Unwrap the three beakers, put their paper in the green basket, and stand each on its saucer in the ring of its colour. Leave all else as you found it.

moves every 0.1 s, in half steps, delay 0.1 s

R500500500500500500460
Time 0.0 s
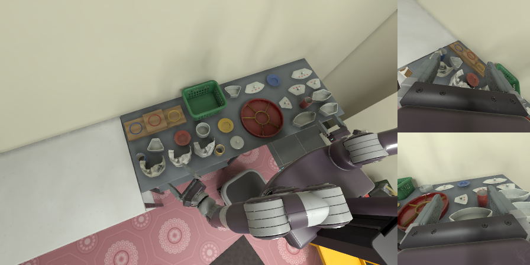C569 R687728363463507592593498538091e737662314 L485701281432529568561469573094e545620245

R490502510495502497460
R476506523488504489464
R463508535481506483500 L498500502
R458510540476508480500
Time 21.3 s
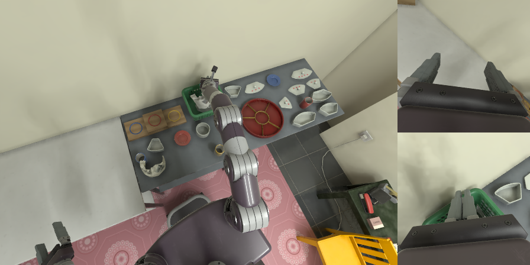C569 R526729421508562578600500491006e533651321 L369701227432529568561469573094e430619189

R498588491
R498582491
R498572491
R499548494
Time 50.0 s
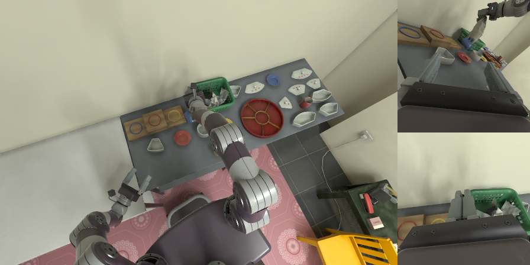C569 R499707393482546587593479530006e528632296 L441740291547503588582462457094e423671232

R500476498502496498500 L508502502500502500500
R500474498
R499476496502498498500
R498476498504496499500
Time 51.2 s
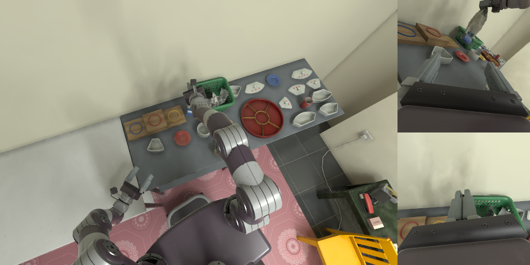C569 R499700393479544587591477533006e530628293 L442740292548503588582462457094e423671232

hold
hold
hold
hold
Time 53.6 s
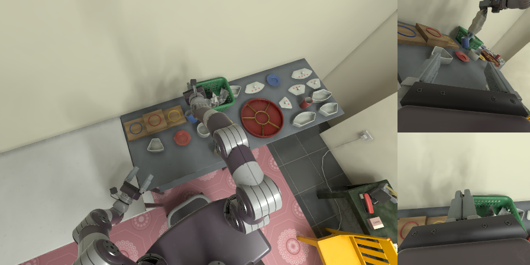C569 R499700393479544587591477533006e530628293 L442740292548503588582462457094e423671232

hold
hold
hold
hold
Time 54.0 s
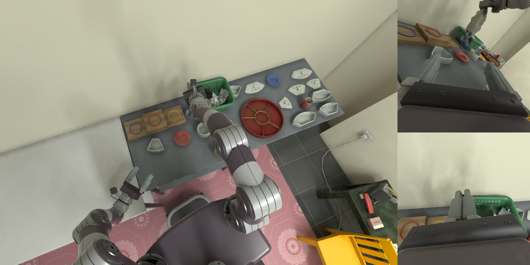C569 R499700393479544587591477533006e530628293 L442740292548503588582462457094e423671232

hold
hold
hold
hold
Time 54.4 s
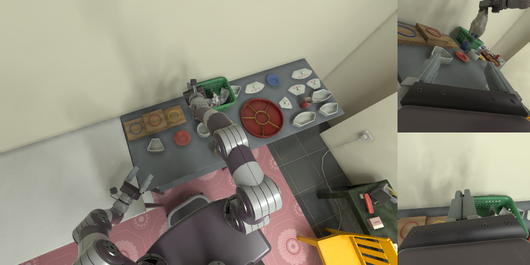C569 R499700393479544587591477533006e530628293 L442740292548503588582462457094e423671232

hold
hold
hold
hold
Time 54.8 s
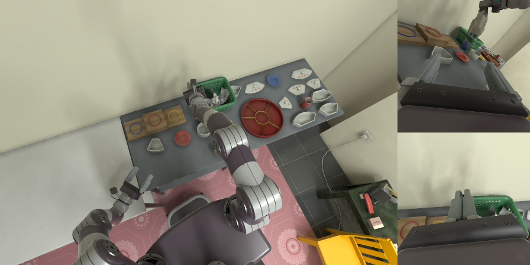C569 R499700393479544587591477533006e530628293 L442740292548503588582462457094e423671232

hold
hold
hold
hold
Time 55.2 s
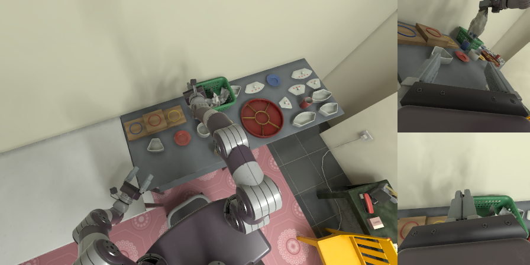C569 R499700393479544587591477533006e530628293 L442740292548503588582462457094e423671232

hold
hold
hold
hold
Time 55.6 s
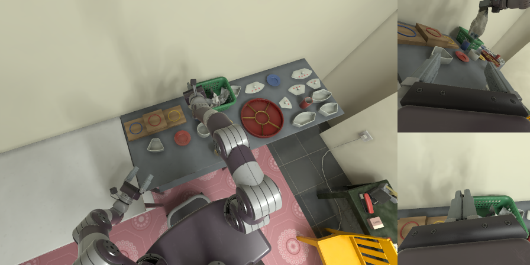C569 R499700393479544587591477533006e530628293 L442740292548503588582462457094e423671232

hold
hold
hold
hold
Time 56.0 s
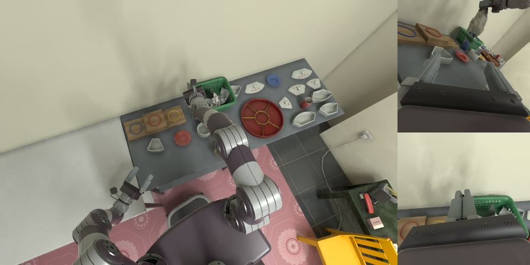C569 R499700393479544587591477533006e530628293 L442740292548503588582462457094e423671232

hold
hold
hold
hold
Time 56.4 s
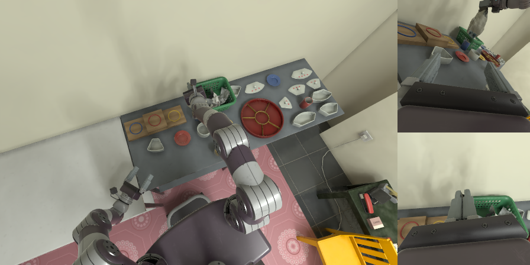C569 R499700393479544587591477533006e530628293 L442740292548503588582462457094e423671232

hold
hold
hold
hold
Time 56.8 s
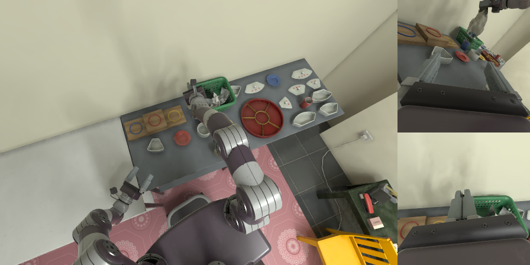C569 R499700393479544587591477533006e530628293 L442740292548503588582462457094e423671232

hold
hold
hold
hold
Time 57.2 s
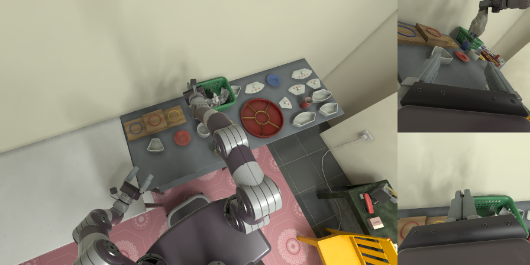C569 R499700393479544587591477533006e530628293 L442740292548503588582462457094e423671232

hold
hold
hold
hold
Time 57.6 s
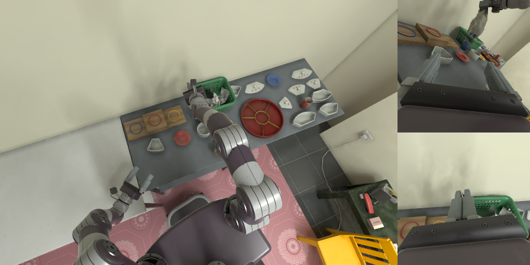C569 R499700393479544587591477533006e530628293 L442740292548503588582462457094e423671232

hold
hold
hold
hold
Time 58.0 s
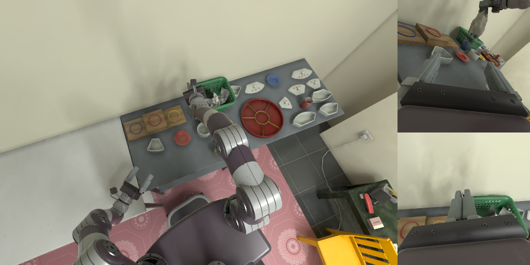C569 R499700393479544587591477533006e530628293 L442740292548503588582462457094e423671232

hold
hold
hold
hold
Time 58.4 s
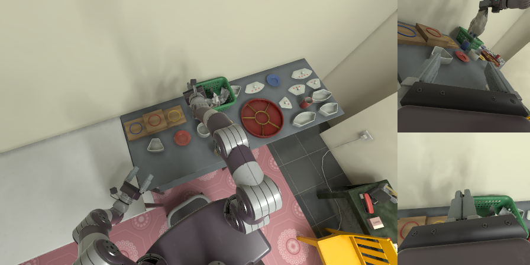C569 R499700393479544587591477533006e530628293 L442740292548503588582462457094e423671232

hold
hold
hold
hold
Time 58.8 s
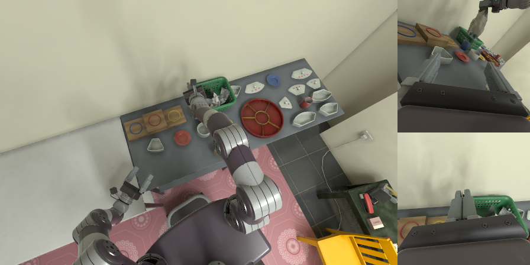C569 R499700393479544587591477533006e530628293 L442740292548503588582462457094e423671232

hold
hold
hold
hold
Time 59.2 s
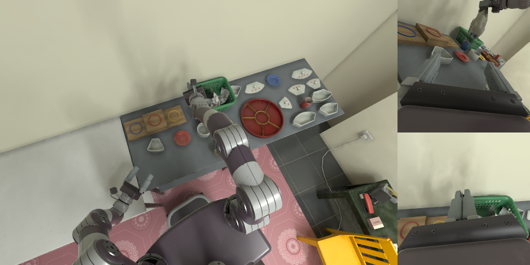C569 R499700393479544587591477533006e530628293 L442740292548503588582462457094e423671232

hold
hold
hold
hold
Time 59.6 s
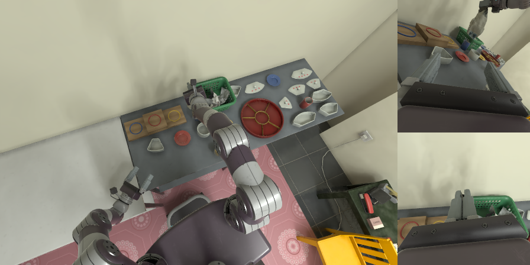C569 R499700393479544587591477533006e530628293 L442740292548503588582462457094e423671232

hold
hold
hold
hold
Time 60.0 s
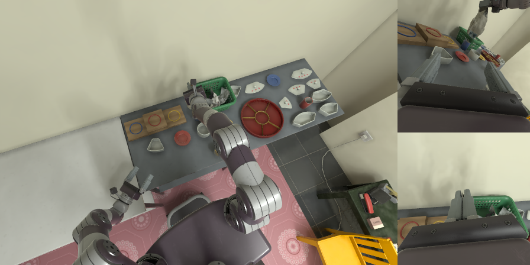C569 R499700393479544587591477533006e530628293 L442740292548503588582462457094e423671232

hold
hold
hold
hold
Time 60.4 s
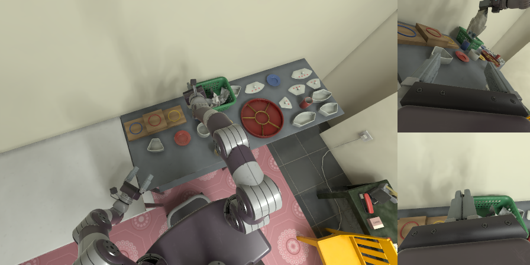C569 R499700393479544587591477533006e530628293 L442740292548503588582462457094e423671232

hold
hold
hold
hold
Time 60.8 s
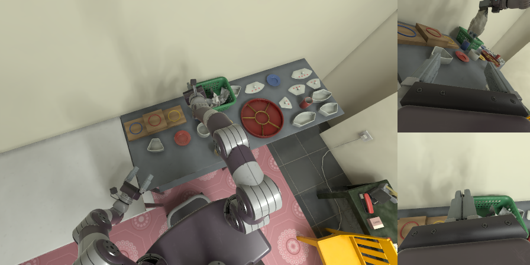C569 R499700393479544587591477533006e530628293 L442740292548503588582462457094e423671232

hold
hold
hold
hold
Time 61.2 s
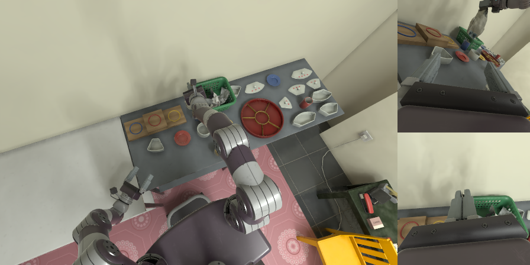C569 R499700393479544587591477533006e530628293 L442740292548503588582462457094e423671232

hold
hold
hold
hold
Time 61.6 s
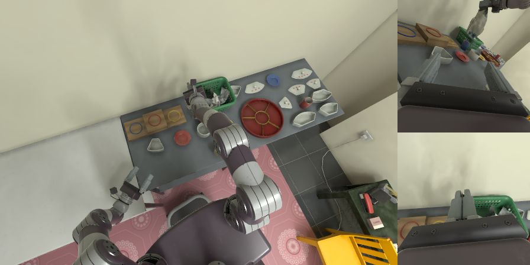C569 R499700393479544587591477533006e530628293 L442740292548503588582462457094e423671232

hold
hold
hold
hold
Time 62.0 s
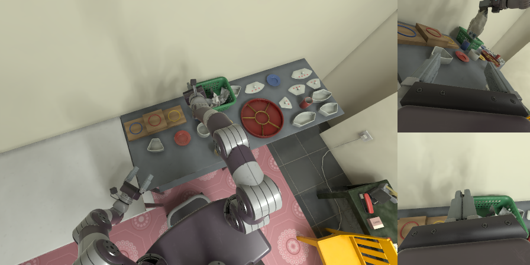C569 R499700393479544587591477533006e530628293 L442740292548503588582462457094e423671232

hold
hold
hold
hold
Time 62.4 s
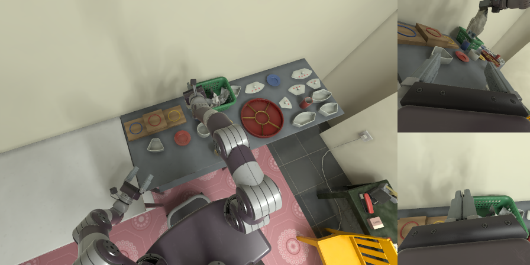C569 R499700393479544587591477533006e530628293 L442740292548503588582462457094e423671232

hold
hold
hold
hold
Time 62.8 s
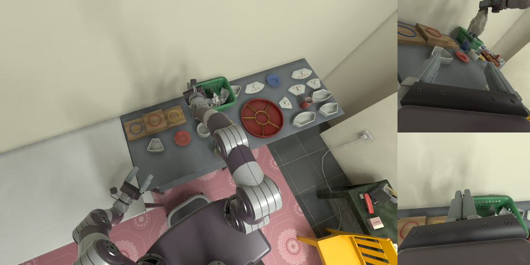C569 R499700393479544587591477533006e530628293 L442740292548503588582462457094e423671232

hold
hold
hold
hold
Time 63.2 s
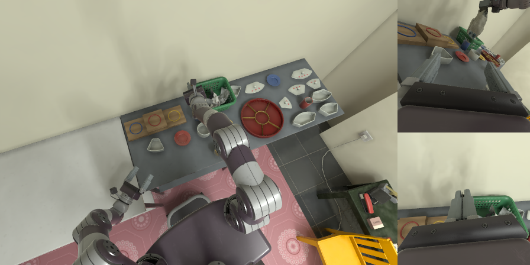C569 R499700393479544587591477533006e530628293 L442740292548503588582462457094e423671232

hold
hold
hold
R515480516499506506500 L486490482500492502500
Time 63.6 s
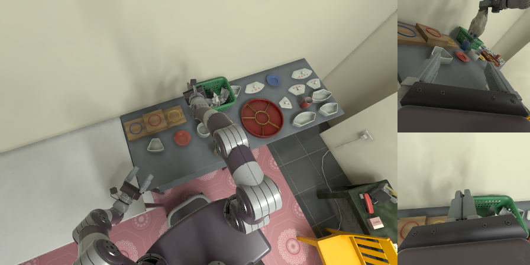C569 R499700393479544587591477533006e530628293 L442740292548503588582462457094e423671232

R529464535496512509500 L467480466497482503500
R541458546493514511500 L452470450495474503500
R552462553493516513500 L441466442495470503500
R561476559493516513500 L434462436493468503500
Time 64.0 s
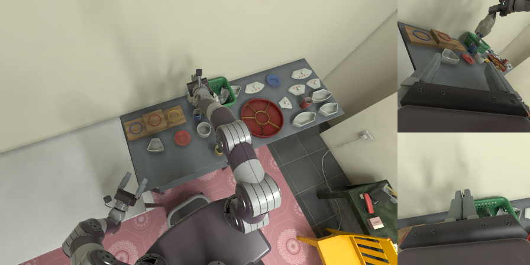C569 R507692403484547587596486525006e533626297 L432735282531507595589463474094e420663222

R564492562496516509500 L433462436493466503500
R567510558496514507500 L431462435493466503500
R562526551496512507500 L431464433494466501500
R550546540495512505500 L430462431494464501500
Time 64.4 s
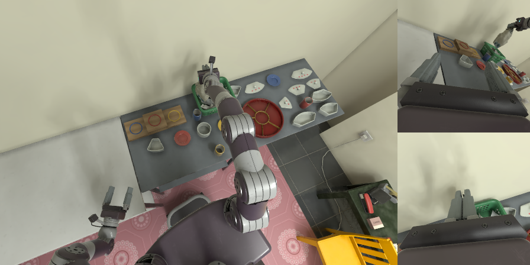C569 R520694416490550586599493515006e537632306 L416727267505513599593464500094e418651207

R537562525495510503500 L431462431494466501500
R528574512495508503500 L430460431494466501500
R519578506495506503500 L428462430494464501500
R516578504496506501500 L430462429494464501500
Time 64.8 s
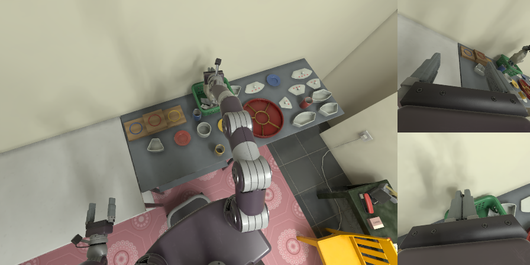C569 R526710421494554584599496509006e539643313 L401719252479518596590465527094e421640195

R516578502496506501500 L430462429494466499500
R518578502498506502500 L428462426494464499500
R518574504498506502500 L430462427494464499500
R520574504498506502500 L434464430492466498500
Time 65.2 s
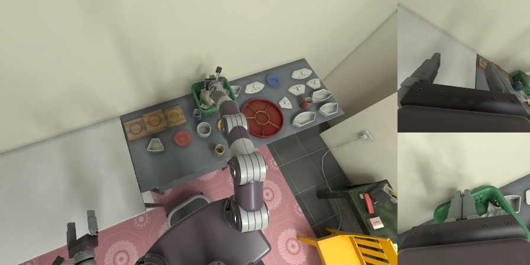C569 R530727422497556583600498505006e539656317 L385711236454523586579466551094e425630188

R522572503497506503500 L441468435495470497500
R524570503497506503500 L451472446497476497500
R522568503 L466480461496482499500
R518560502500504502500 L482488480498490500500
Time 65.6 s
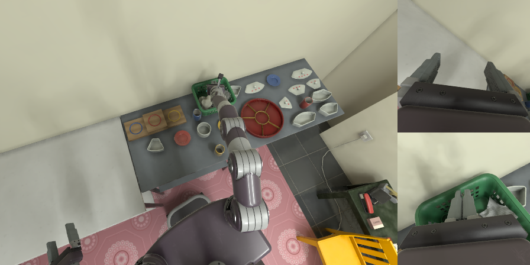C569 R535742423499558581600500501006e541670319 L375705225440527575568467566094e429624185

R516546502500504502500 L494494492500496500500
R510526500
hold
R501498496
